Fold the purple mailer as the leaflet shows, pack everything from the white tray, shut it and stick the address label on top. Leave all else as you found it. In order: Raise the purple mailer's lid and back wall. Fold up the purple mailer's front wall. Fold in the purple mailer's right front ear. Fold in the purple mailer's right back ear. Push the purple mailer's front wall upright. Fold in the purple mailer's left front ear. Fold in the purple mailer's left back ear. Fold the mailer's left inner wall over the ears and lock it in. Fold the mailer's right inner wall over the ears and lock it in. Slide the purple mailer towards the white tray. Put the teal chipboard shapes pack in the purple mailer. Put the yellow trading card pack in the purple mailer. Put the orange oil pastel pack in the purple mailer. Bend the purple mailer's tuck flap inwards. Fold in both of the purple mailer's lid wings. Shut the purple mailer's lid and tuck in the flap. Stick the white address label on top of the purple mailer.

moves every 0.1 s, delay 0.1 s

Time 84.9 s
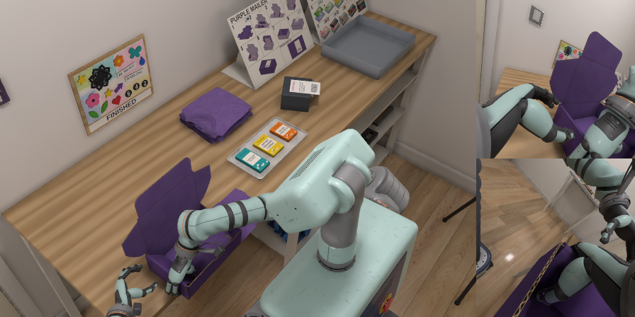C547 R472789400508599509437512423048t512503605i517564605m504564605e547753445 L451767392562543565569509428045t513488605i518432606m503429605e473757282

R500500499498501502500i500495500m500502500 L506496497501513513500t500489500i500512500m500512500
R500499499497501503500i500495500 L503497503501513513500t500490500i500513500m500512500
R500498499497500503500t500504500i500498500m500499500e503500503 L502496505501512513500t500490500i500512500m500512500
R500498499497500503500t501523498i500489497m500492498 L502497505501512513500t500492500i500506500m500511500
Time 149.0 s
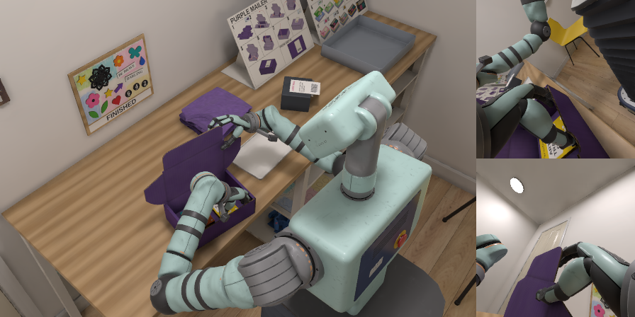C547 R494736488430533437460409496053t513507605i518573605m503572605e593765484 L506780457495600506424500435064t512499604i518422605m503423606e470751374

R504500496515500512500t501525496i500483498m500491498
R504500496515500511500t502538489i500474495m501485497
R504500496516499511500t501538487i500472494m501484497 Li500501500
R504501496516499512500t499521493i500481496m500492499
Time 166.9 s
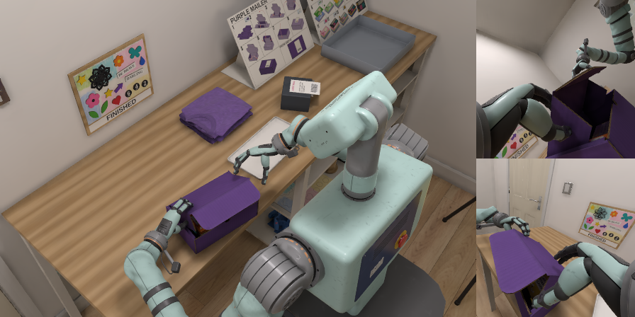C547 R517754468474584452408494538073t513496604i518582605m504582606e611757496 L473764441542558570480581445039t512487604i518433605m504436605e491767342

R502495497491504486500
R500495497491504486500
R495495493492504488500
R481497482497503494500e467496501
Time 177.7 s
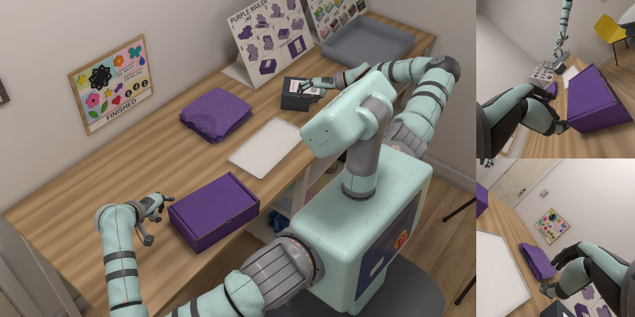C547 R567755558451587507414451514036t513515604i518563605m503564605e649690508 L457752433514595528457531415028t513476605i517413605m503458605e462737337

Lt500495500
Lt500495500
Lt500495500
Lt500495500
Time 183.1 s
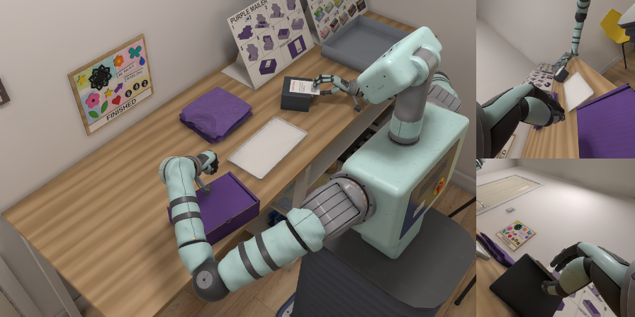C547 R584776598413547514453412507027t513520604i518559605m503560605e668732547 L490752471514595528457531415000t513462604i518454606m503459605e495737375

Rt500503500i500496500m500496500
Rt500504500i500496500m500496500
Rt500504500m500496500
Rt500504500i500496500m500496500
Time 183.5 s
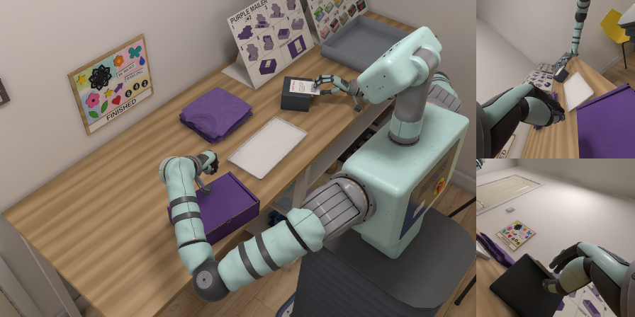C547 R584776598413547514453412507018t513524604i518554605m503555605e668732547 L489752471514595528457531415000t513462604i518454606m503459605e495737375

Rt500504500i500496500m500496500
Rt500504500m500496500
Rt500504500i500496500m500496500
Rt500504500i500496500m500495500
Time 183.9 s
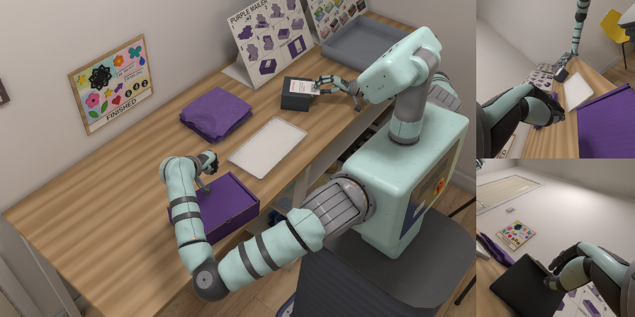C547 R584776598413547514453412507010t513528604i518550605m503550605e668732547 L490752471514595528457531415000t513462604i518454606m503459605e495737375

Rt500504500i500496500m500495500
Rt500504500i500496500m500495500
Rt500504500i500496500m500495500
Ri500495500m500501500
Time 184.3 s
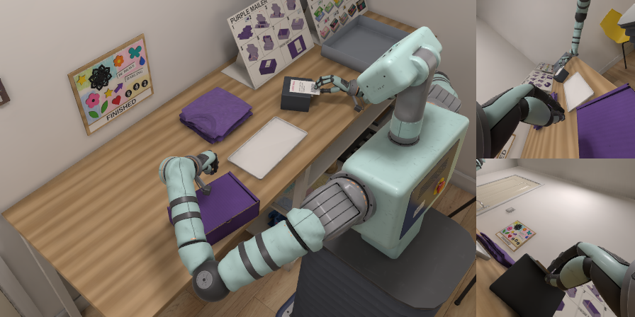C547 R584776598413547514453412507002t513532605i518546605m503546606e668732547 L490752471514595528457531415000t513462604i518454606m503459605e495737375

Rt500506498i500497499m500498499
Rt501513495i499493497m500495497
Rt502520491i499489494m501492496
Ri499488494
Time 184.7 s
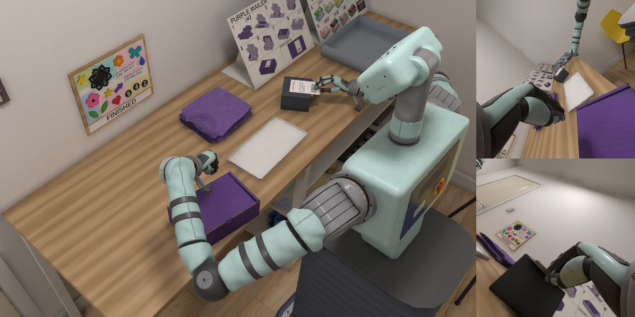C547 R584775598413547514454412507000t513534604i518545605m503546606e668732547 L490752471514595528457531415000t513462604i518454606m503459605e495737375

Ri499487494m501491496
hold
R500500499500500500500m500491496
hold
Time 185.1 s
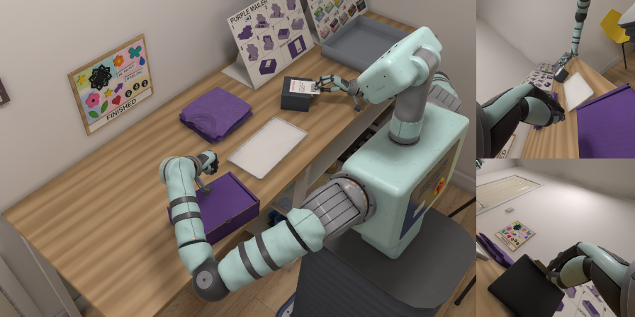C547 R584775598413546514454411507000t514535604i521544605m504545605e668732547 L490752471514595528457531415000t513462604i518454606m503459605e495737375

hold
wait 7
R505496498
R509492497
R516487496t503517493i496488494
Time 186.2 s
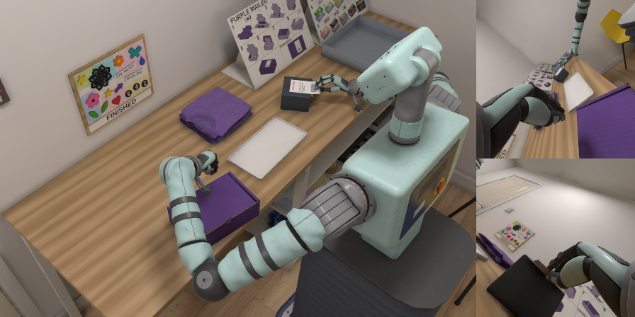C547 R585774598413547514454412507000t514535604i521544605m504544605e669730547 L489752471514595528457531415000t513462604i518454606m503459605e495737375

R522482495
R523480495
R522477496
R516470497500500499500
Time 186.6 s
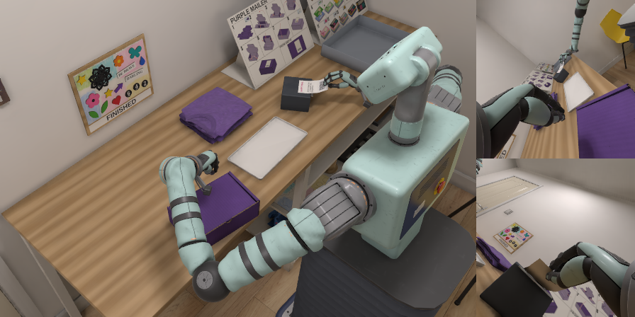C547 R594767597413547514454412507000t513535604i519543604m504544605e678722546 L490752471514595528457531415000t513462604i518454606m503459605e495737375

R510463497
R508457497500500498500
R507458497499499498500
R504473498499499499500
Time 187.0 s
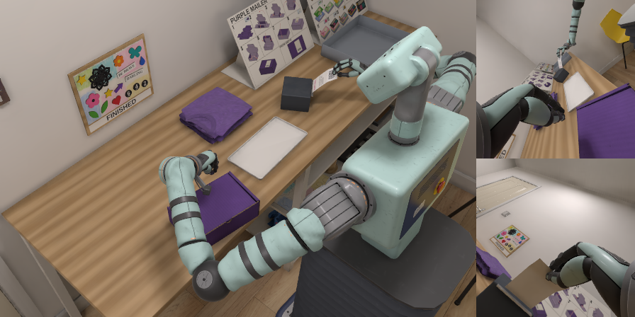C547 R599751596414550514451413508000t513535604i519543604m504544605e685705545 L489752471514595528457531415000t513462604i518454606m503459605e495737375

R501490499
hold
hold
hold
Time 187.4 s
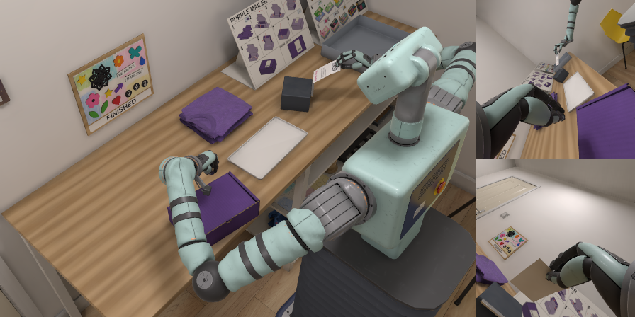C547 R599747596415550514451413508000t513535604i519543604m504544605e685703545 L489752471514595528457531415000t513462604i518454606m503459605e495737375

hold
hold
hold
hold
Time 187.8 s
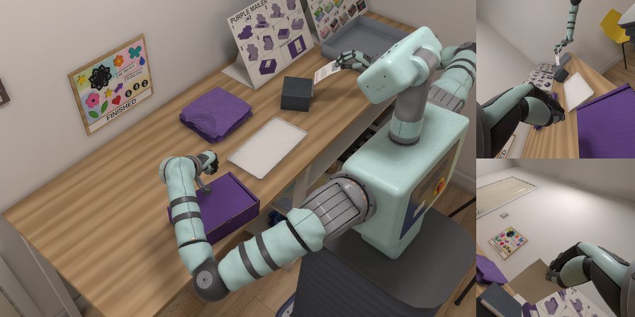C547 R599747596414550514451413508000t513535604i519543604m504544605e685703545 L490752471514595528457531415000t513462604i518454606m503459605e495737375

Rt504517492
hold
hold
hold
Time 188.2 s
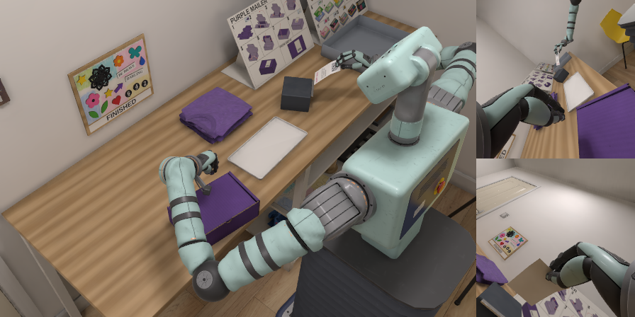C547 R599747596414550514451413508000t514536604i519543604m504544605e685703545 L490752471514595528457531415000t513462604i518454606m503459605e495737375

hold
hold
Lt499497499
hold
hold
hold
hold
Lt500497499
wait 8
Rt505516493m500492496
hold
hold
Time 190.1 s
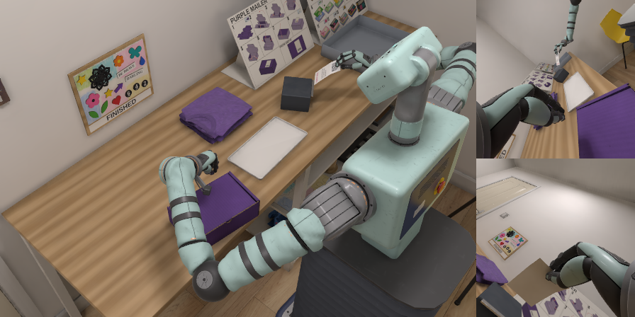C547 R599747596414550514451413508000t514535604i519543604m505543605e685703545 L490752471514595528457531415000t513462604i518454606m503459605e495737375

hold
hold
hold
hold
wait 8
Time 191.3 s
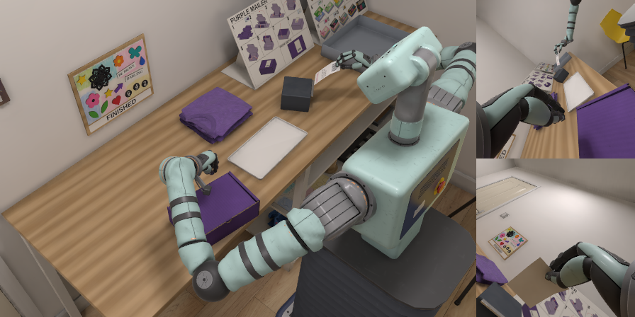C547 R599747596414550514451413508000t514535604i519543604m505543605e685703545 L490752471514595528457531415000t513462604i518454606m503459605e495737375

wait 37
Rt503517493i498489495
hold
hold
hold
hold
hold
hold
hold
hold
B499504500
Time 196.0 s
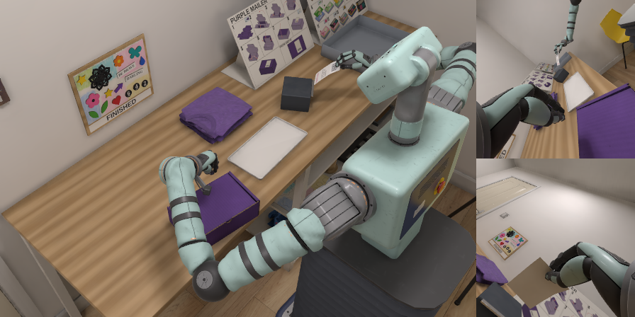C547 R599747596414550514451413508000t514536604i519544605m505543605e685703545 L490752471514595528457531415000t513462604i518454606m503459605e495737375

B496513500
B493526500
B490538500
B487547500
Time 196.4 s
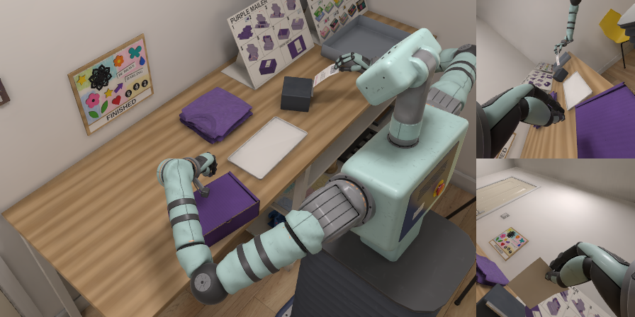C547 R596748590414550513451413509000t514536604i519544605m505543605e680703535 L486752465513595527457530415000t513462604i518454606m503459605e490737365

B485554500
B484558500
B483559500
B484556500
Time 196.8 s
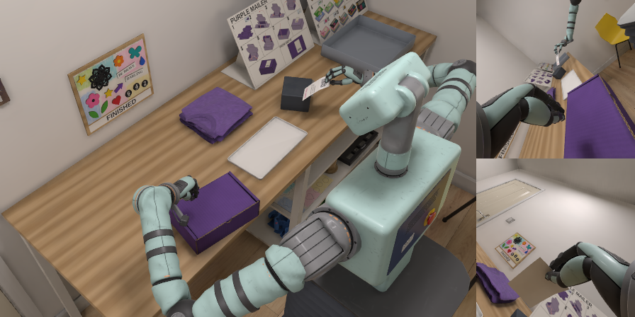C547 R583747566415550514451413508000t514536604i519544605m505543605e668703512 L474752442514595528457531415000t513462604i518454606m503459605e478737342

B486550500
B489541500
B492531500
B495519500
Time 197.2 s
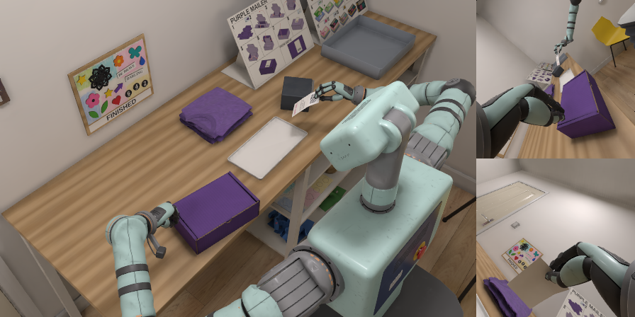C547 R573746547415550514450414508000t514536604i519544605m505543605e659704495 L463752422514595528457531415000t513462604i518454606m503459605e468737326

hold
hold
hold
hold
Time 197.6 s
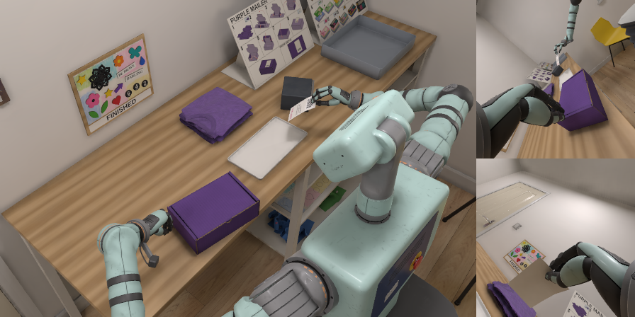C547 R572747545414550514451413509000t514536604i519544605m505543605e658704494 L463752421514595528457531415000t513462604i518454606m503459605e468737324

hold
hold
hold
hold
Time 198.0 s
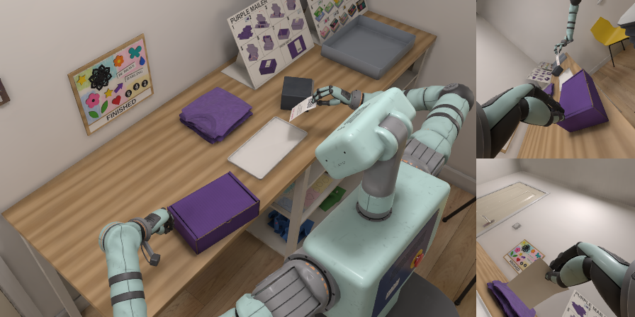C547 R572747545415550514451413508000t514536604i519544605m505543605e658703494 L462752420514595528457531415000t513462604i518454606m503459605e468737324

hold
hold
hold
hold
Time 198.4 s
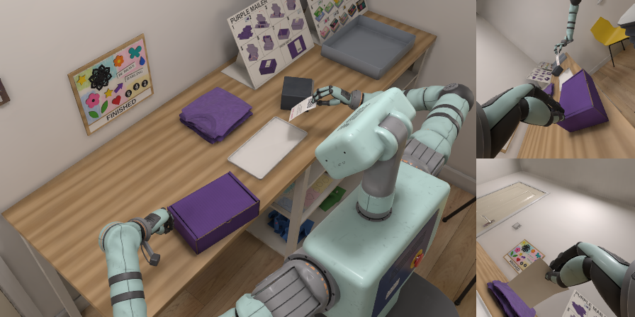C547 R572747545414550514451413508000t514536604i519544605m505543605e658703494 L463752421514595528457531415000t513462604i518454606m503459605e468737324

hold
hold
hold
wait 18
R486499482500504500500 L499499501
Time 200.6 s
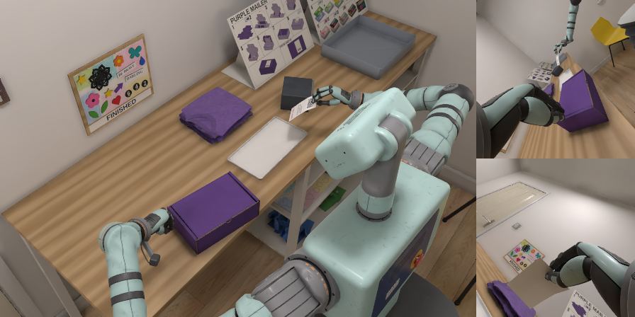C547 R572747545414550514451413508000t514536604i519544605m505543605e658703494 L462752420514595528457531415000t513462604i518454606m503459605e468737324

R471500464500509500500 L498499504
R466500457500510500500 L498498505
R466500457500509500500 L498498505
R466500457500509500500e503524496 L498498505
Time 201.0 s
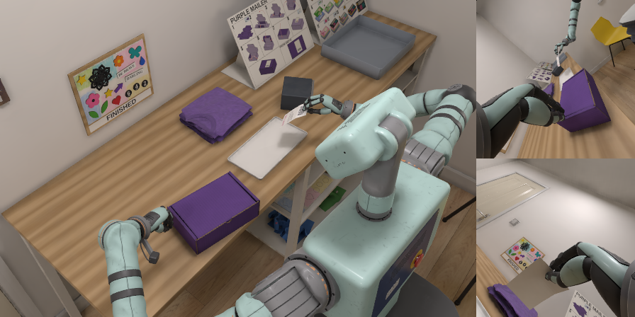C547 R560748531417550524452413515000t514536604i519544605m505543605e661706491 L462752422514595528457531415000t513462604i518454606m503459605e467737327

R466500457500510500500e499535496 L498499505
R466500458500510500500e493542497 L498499505
R466500458500509500500 L498498505
R466501458500509500500 L498498505
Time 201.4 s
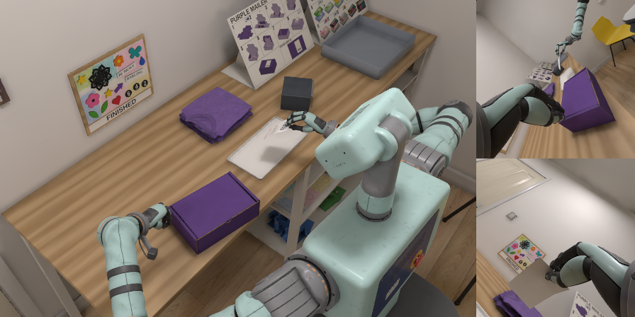C547 R545749513421550536455413522000t514536604i519544605m505543605e658723490 L460752425514595528457531415000t513462604i518454606m503459605e466737329

R466501459501509500500 L498499505
R466500459501509499500 L498499505
R466501458500510499500 L498498506
R466501458500510500500 L498498505
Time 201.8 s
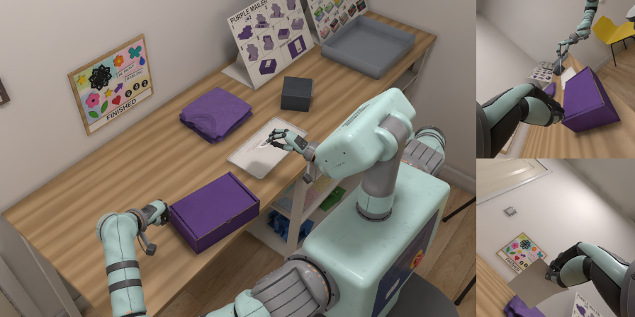C547 R530749495427550547459413528000t514536604i519544605m505543605e641747486 L459752428514595528457531415000t513462604i518454606m503459605e465737332

R466500459501509500500 L499499505
R467500459501509500500 L499499505500500500500
R467501459500509500500 L498498505
R466501459500509500500 L498498505
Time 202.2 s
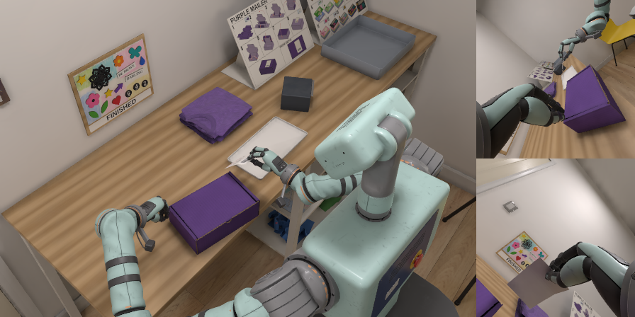C547 R515751478435550558464413534000t514536604i519544605m505543605e617768469 L458752430514595527457531415000t513462604i518454606m503459605e465737335

R466500459500510500500 L499498506
R466500459500510500500 L499498506
R469500461500508500500 L499499505
R482499476499505500500 L500498503
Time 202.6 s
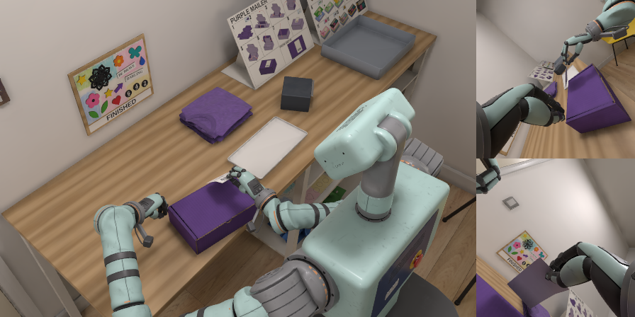C547 R500752460445550567469413539000t514536604i519544605m505543605e596774445 L457752433514595527457531415000t513462604i518454606m503459605e464737338

R495498492
hold
R503499501500499501500
hold
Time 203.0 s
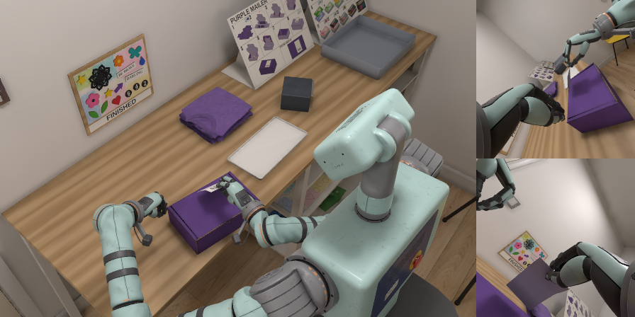C547 R497752456447550568470414541000t514536604i519544605m505543605e594774442 L457752434514595527457531415000t513462604i518454606m503459605e464737338

L501499500
hold
hold
R502499501
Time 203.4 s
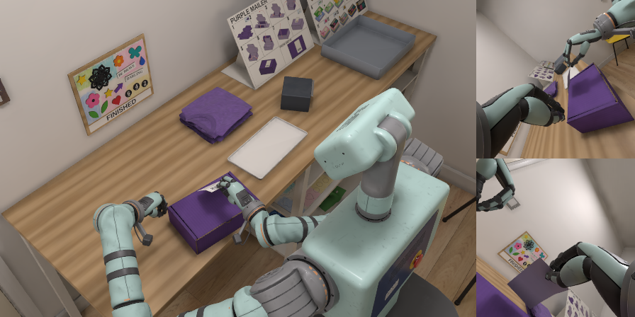C547 R497752456447550568470413540000t514536604i519544605m505543605e594774443 L457752434514595528457531415000t513462604i518454606m503459605e464737338

R502499502 L503498501
hold
hold
hold
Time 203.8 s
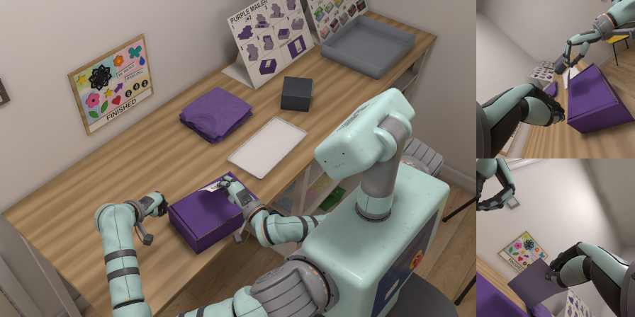C547 R497752456447550568470413540000t514536604i519544605m505543605e594774443 L457752434514595528457531415000t513462604i518454606m503459605e464737338

hold
hold
R502498500
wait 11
Rm499494496
hold
hold
hold
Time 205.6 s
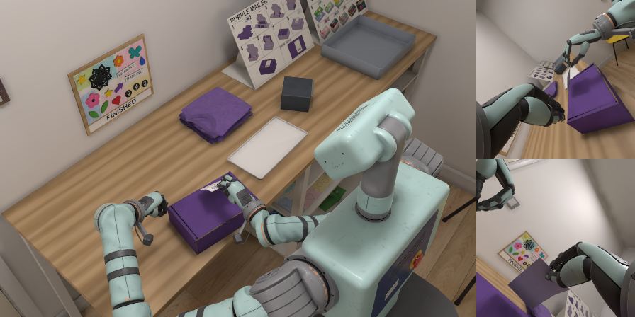C547 R497752456447550568470413540000t514536604i519544605m503543604e594774443 L457752434514595528457531415000t513462604i518454606m503459605e464737338

hold
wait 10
Rt502516493i498488494m501495498
hold
hold
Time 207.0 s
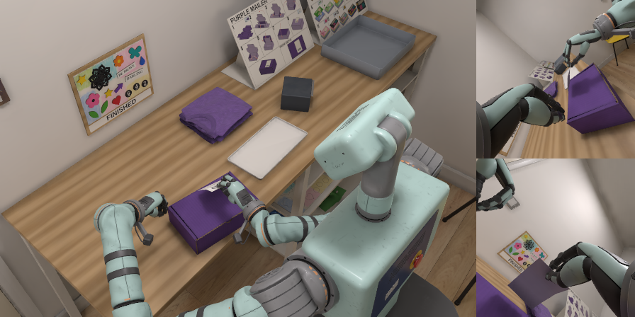C547 R497752456447550568470413540000t514535604i522542604m503544605e594774443 L457752434514595528457531415000t513462604i518454606m503459605e464737338

Rt502517492i495489494m501493496
hold
hold
hold
